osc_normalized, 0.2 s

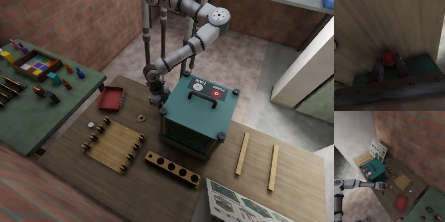R 626 251 26, 7 35 -93, -98 20 0, 27. Base. Camera 1061 455 748, -50 -22 -84, -44 90 3

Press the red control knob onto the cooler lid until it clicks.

[0.001, 0.000, 0.220, 0.000, 0.000, 0.000, 0.73, 0.000, 0.000, 0.000]
